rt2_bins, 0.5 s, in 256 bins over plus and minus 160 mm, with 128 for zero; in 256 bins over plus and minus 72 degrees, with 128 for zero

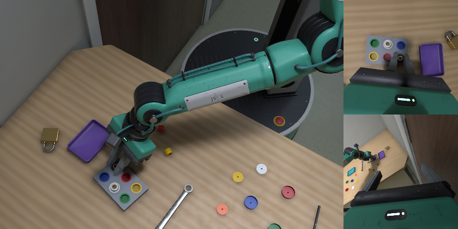R 411 26 255, 67 55 -50, 51 -83 -22, 110. L 553 548 28, 44 26 -86, 53 -85 1, 17. Camera 507 934 970, -10 -47 -88, -99 13 4

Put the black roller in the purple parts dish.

0 128 128 128 128 128 128 0 138 116 151 128 128 123 255
